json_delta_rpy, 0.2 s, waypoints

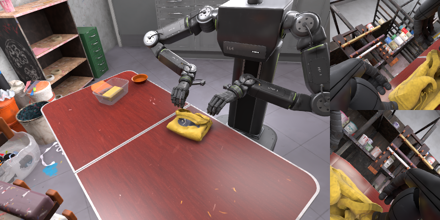R 443 -144 62, 66 19 -72, 70 20 69, 21, tips 13 23 104, 17 56 105, 4 56 105, -11 56 103, -23 58 92. L 420 -6 60, 65 -21 -73, -69 23 -69, 20, tips 13 -23 105, 18 -56 105, 3 -56 105, -11 -56 102, -23 -57 92. Base. Camera 1064 292 619, -60 -52 -60, -59 80 -10

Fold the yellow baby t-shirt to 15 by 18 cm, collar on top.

{"right": {"position": {"x": 0.5, "y": -14.7, "z": 18.2}, "rotation": {"roll": -3.3, "pitch": 8.3, "yaw": 2.0}, "thumb": {"thumb_x": -0.1, "thumb_y": -0.1, "thumb_z": 0.0}, "index": {"index_x": 0.0, "index_y": -0.1, "index_z": 0.0}, "middle": {"middle_x": 0.2, "middle_y": 0.7, "middle_z": 0.1}, "little": {"little_x": -0.2, "little_y": -0.1, "little_z": 0.3}}, "left": {"position": {"x": -0.6, "y": 12.6, "z": 18.8}, "rotation": {"roll": 3.0, "pitch": 8.4, "yaw": -1.3}, "thumb": {"thumb_x": 0.0, "thumb_y": 1.5, "thumb_z": -0.4}, "middle": {"middle_x": 0.3, "middle_y": -0.3, "middle_z": -0.1}, "ring": {"ring_x": 0.0, "ring_y": 0.5, "ring_z": -0.1}, "little": {"little_x": 0.1, "little_y": 0.2, "little_z": 0.0}}, "base": {"forward": 0.8, "left": 0.0, "turn_left": 0.0}}
